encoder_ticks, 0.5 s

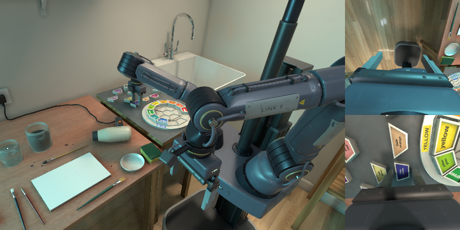R joints 35 57 -84 91 68 68 46, 129 -654 26, 0 0 -100, -16 99 0, 51. L joints -26 18 -3 92 -18 78 27, 427 126 279, 0 0 -100, 0 -100 0, 110. Torso joints 458. Base. Camera 715 363 720, -55 -63 -55, -79 60 10
2441,2693,1091,3082,2822,2819,2569,51,1754,2255,2009,3097,1846,2937,2360,110,458,0,0,2048

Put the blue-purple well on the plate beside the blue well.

2446,2700,1101,3081,2828,2812,2568,34,1754,2255,2009,3097,1846,2937,2360,110,458,0,0,2048
